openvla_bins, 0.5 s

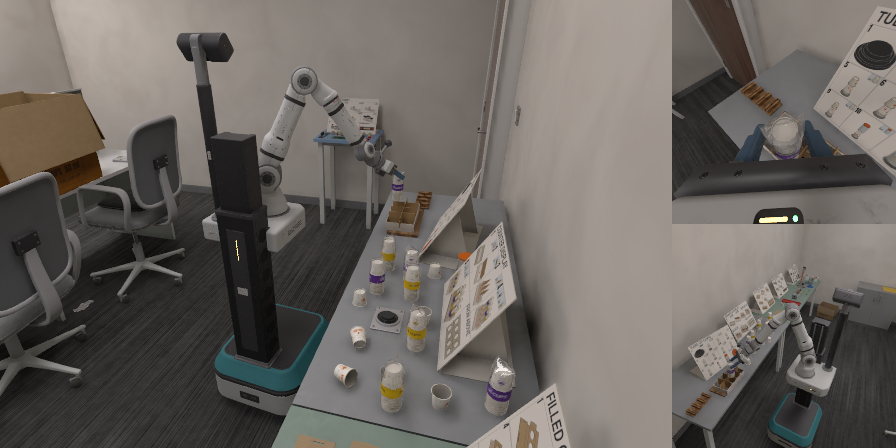R 275 -218 1851, 71 37 60, 49 37 -79, 54. Base. Camera 1606, -1 -90 -43

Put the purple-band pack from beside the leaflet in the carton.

180 120 158 128 128 127 97 128 128 128
